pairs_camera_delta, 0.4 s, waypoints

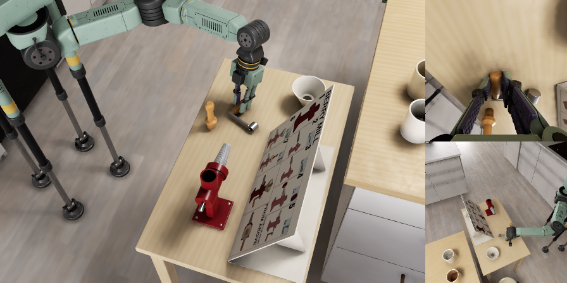R 88 -120 1487, -9 69 72, 72 54 -42, 22. Base. Camera 1178, -5 -57 -82

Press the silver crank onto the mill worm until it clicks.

position x=-2 y=-17 z=-24 rotation rx=-0.4 ry=+0.6 rz=+0.2 grip=-22 | base forward=+0 left=+0 turn_left=+0.0
